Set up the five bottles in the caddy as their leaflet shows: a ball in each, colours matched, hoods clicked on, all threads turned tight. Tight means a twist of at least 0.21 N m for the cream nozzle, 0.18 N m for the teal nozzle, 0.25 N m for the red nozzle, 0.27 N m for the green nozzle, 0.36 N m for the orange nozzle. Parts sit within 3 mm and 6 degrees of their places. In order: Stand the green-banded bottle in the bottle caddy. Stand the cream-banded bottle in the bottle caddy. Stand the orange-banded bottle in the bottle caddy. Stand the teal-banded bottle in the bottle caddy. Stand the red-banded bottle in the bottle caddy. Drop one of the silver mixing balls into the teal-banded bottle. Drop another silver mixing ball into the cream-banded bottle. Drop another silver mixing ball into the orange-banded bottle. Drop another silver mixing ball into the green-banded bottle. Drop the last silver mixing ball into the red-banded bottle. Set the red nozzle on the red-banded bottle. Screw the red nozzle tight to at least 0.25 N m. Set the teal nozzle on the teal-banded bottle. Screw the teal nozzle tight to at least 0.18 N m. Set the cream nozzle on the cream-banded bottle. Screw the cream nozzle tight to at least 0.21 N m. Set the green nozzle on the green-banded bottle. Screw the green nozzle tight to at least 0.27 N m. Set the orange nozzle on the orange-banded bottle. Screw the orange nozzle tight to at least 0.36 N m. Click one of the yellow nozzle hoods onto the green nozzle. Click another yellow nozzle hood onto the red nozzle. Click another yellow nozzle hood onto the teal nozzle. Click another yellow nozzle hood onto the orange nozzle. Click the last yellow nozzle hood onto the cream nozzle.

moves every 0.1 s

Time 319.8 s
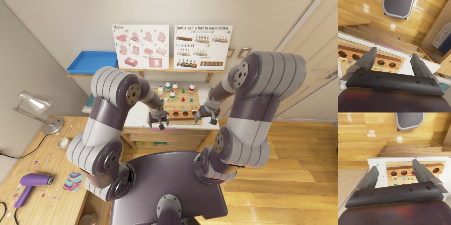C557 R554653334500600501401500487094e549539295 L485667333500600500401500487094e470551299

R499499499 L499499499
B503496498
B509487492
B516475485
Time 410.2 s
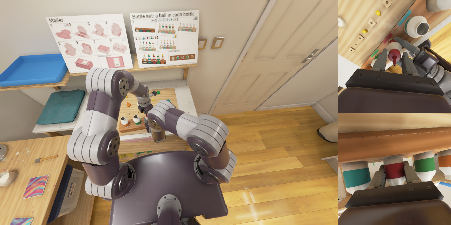C557 R464681356461547579410499456049e496587302 L465668353500600500576499435041e459557309

L500499499500467500500
L501499499500489500500
hold
hold
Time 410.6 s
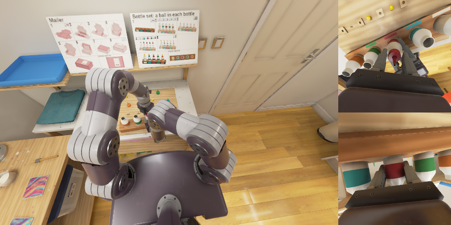C557 R464681356461547579410499456049e496587302 L465668353500600500592499461041e459557309

L500500499500500500481
hold
hold
L501499499
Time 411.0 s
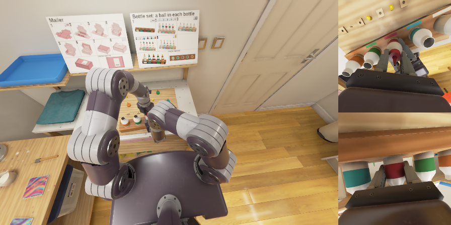C557 R464681356461547579410499456049e496587302 L465668353501600499592499461032e459558309

L501499499501504500500
L501499499501525501500
L501499499500547501500
L501499499500556500500
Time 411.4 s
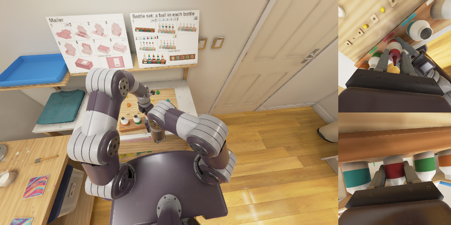C557 R464681356461546580410499456049e496587302 L465668353500600499572500430032e459558309

L500499499501558500500
L500500499501558500500
L501500499501558500500
L501499499501558500500
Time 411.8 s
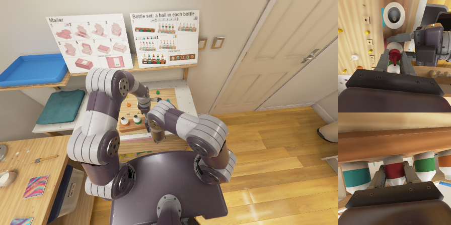C557 R464681356461546580410500456049e496587302 L465669353500600500491500400032e459558309

L501499499501558500500
L501499500500558500500
L501499500500558500500
L501499499501557499500
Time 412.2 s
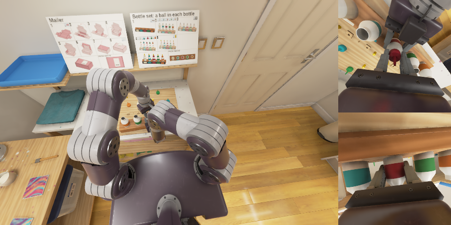C557 R464681356461547580410500456049e496587302 L465669353499600499417499444032e460558309

L501499499501558499500
L501499499500558500500
L501499499500558500500
L501499499500558499500
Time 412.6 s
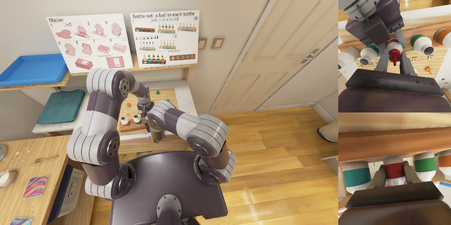C557 R464681356462547579410500456049e496587302 L465669353499600500404499529032e460558309

L501499499500557499500
L501499499500558499500
L501499499500559500500
L501499499500558500500
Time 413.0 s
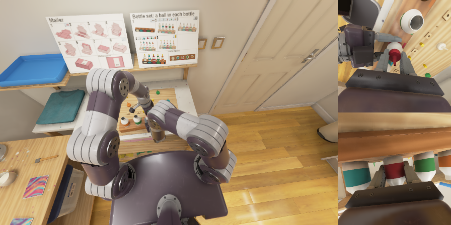C557 R464681356462547579410500456049e496587302 L465669353499600500462499592032e460558309

L501499499500558500500
L501499499499558500500
L500499499499557500500
L500499499500558500500
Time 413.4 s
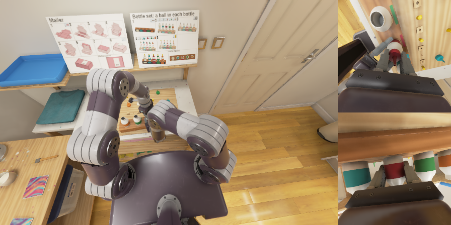C557 R464681356461547579410499456049e496587302 L465669353500600500547500588032e459558309

L501499498500558500500
L501499498500557500500
L501499499500554500500
L500499499500534500500
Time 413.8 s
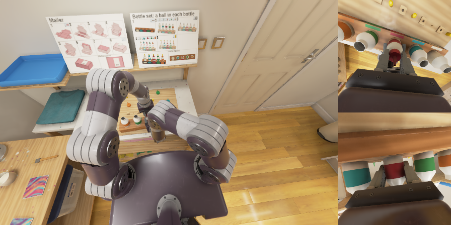C557 R464681356461547579410499456049e496587302 L465669353500600500598500522032e459558309

L500499499500512500500
hold
L501499499
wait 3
L501499499
hold
hold
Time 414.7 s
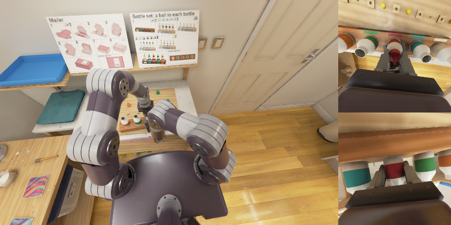C557 R464681356461547579410499456049e496587302 L465669353500600500599500511032e459558309

L501499499500500500510
L501499499500500500509
hold
hold
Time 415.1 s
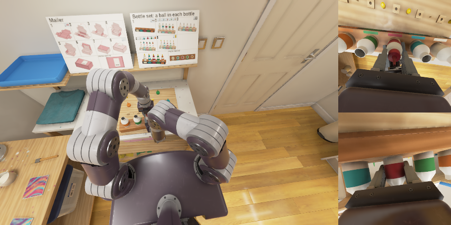C557 R464681356461547579410499456049e496587302 L466669353500600500599500511041e459558309

L501499499500487500500
L501499499500464500500
L500499499500448500500
L500499499500444500500
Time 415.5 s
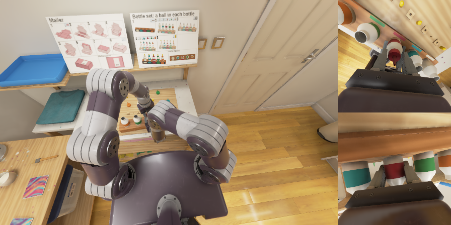C557 R464681356461547579410499456049e496587302 L466669353500600500577500564041e459558309

L501499499500444500500
L501499499500443500500
L501499499500455500500
L500499499500479500500
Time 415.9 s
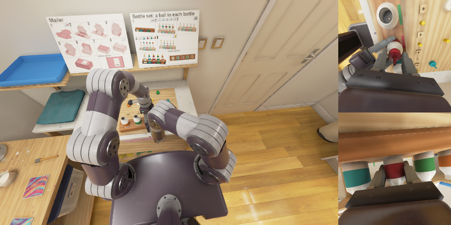C557 R464681356461547579410499456049e496587302 L466669353500600500516500599041e460558309

hold
hold
hold
L501499499500500500481
hold
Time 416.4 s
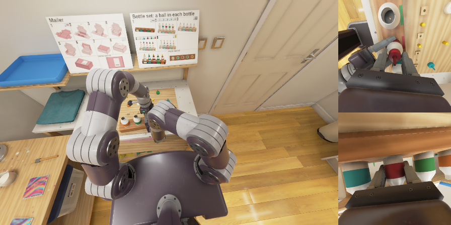C557 R464681356461547579410499456049e496587302 L466669353500600500515500599031e459558309

hold
hold
L501499499500508500500
L501499499500522500500
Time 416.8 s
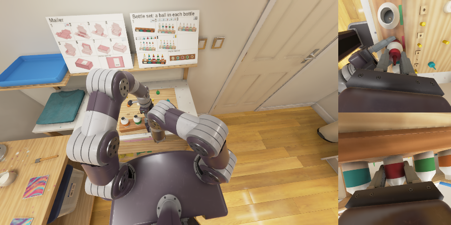C557 R464681356461547579410499456049e496587302 L466669353500600500519500598031e459558309

L501499499500531500500
L500499499500534500500
L500499499500530500500
L501499499500523500500
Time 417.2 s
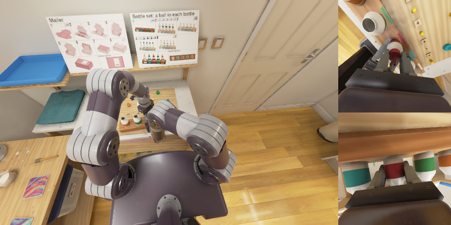C557 R464681356461547579410499456049e496587302 L465669353500600499562500578031e459558309

L501500499501518500500
L501499499501517500500
L501499499500517500500
L501500500500517500500
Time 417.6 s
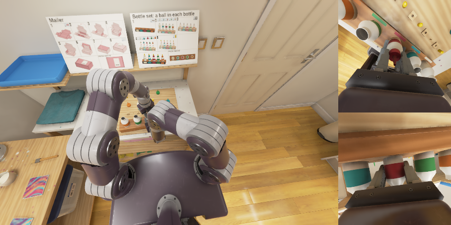C557 R464681356462547580410499457049e496587302 L466669353500600500580500559031e460558309

L501499500500515500500
L500499499501511500500
R501499499500500500500 L501499499500496500500
hold
